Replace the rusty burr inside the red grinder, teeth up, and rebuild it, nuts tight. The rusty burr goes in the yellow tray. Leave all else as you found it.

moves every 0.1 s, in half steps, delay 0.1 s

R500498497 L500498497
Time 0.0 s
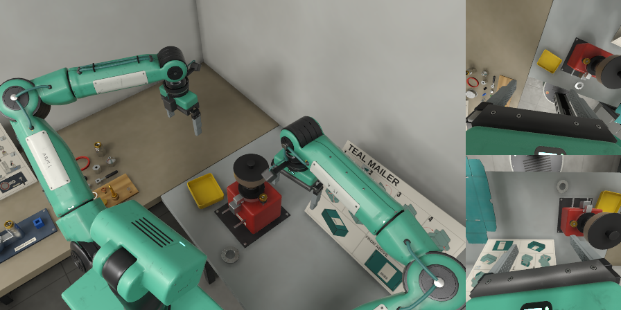C549 R532702395500600500427500568110e581661317 L456698457499600500573500431110e368643428

B500504498
B501514493
B503527487
B505540481
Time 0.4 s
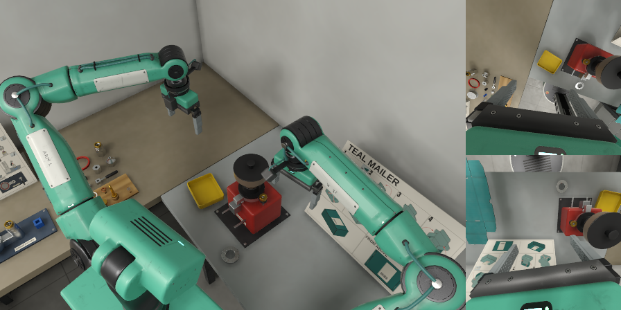C549 R531702396500600501429499570110e577661318 L456697460499600500571501430110e366643434

B506550476
B507557472
B508561470
B508562470
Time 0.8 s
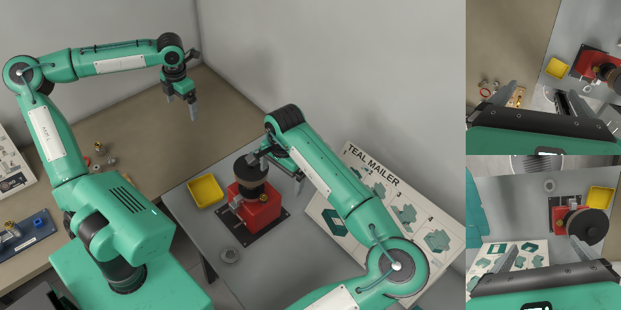C549 R522702409500600500434500576110e562661326 L453697479499600500565500424110e362643459

B507557472
B506550475
B505542479
B504531485
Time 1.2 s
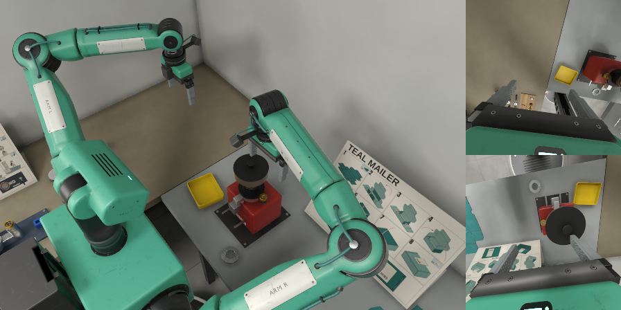C549 R516702420500600500440500580110e552661333 L452698494499600499560500420110e360643477

B502518492
L500496493
hold
hold
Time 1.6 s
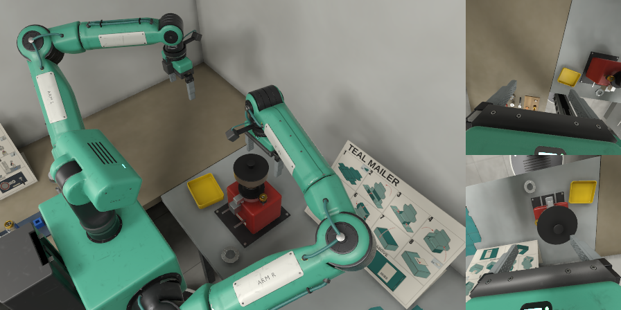C549 R514702423500600500442500581110e547661336 L451698498499600499558500419110e359643486

hold
R495500504
hold
hold
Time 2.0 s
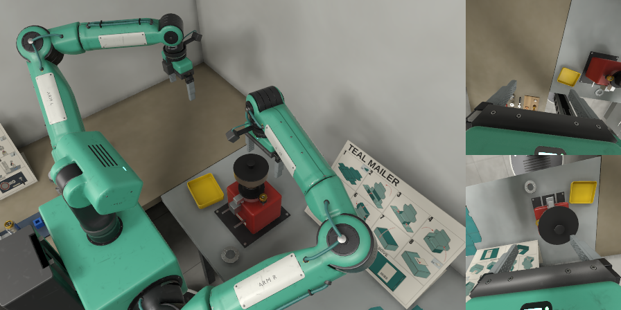C549 R514702423500600500442500581110e547661337 L451698498499600500558500419110e359643486

hold
hold
L499498498
L496498501
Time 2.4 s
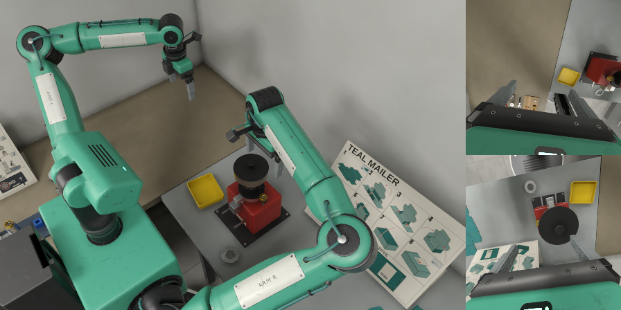C549 R514702423500600500442500581110e547661337 L452697498499600500558500419110e359643486

L493494500499500498500
L488490501
L487488502500500497500e488500494
L484486505499498496500e484498492
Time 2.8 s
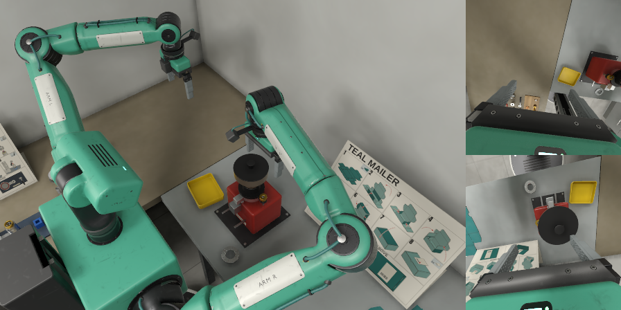C549 R514702423500600500442500581110e547661337 L449696499501600499558499419110e356644486

L479484505499498496500e481502494
L475484506499500496500e476506495
R499500498 L473484507498500494500e474510495
L470482507497500492500e470510492
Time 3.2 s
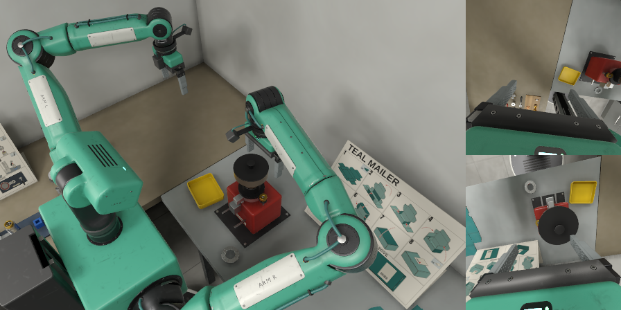C549 R514702423500600500442500581110e547661337 L444693501505600498558495419110e350646484

L469480508498500491500e467512492
L466480508498500491500e465516493
L463480507496502491500e464518494
L462482506496502491500e461522494
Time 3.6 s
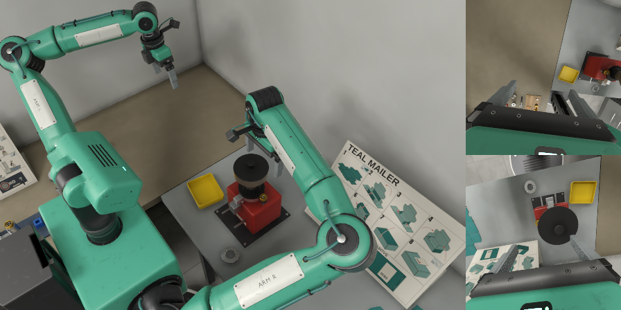C549 R514702423500600500442500581110e547661337 L437689504512599495557489419110e341650483

L462482506497502490500e460526492
L461484504496504488500e460530492
L461484504495506486500e460532492
L461486504495506486500e462536496
